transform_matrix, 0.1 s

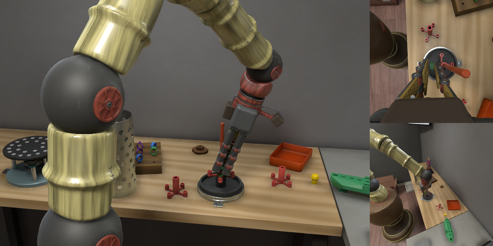R 410 -320 97, 11 29 -95, 96 -30 2, 14. Base. Camera -527 -82 606, 91 -14 -38, -15 -99 0
matrix: 0.275 0.955 0.108 0.410 0.911 -0.295 0.289 -0.320 0.308 0.019 -0.951 0.097; gripper: 0.014
base: 0.000 0.000 0.000

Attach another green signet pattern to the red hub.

matrix: 0.309 0.945 0.110 0.404 0.902 -0.328 0.282 -0.314 0.302 0.012 -0.953 0.115
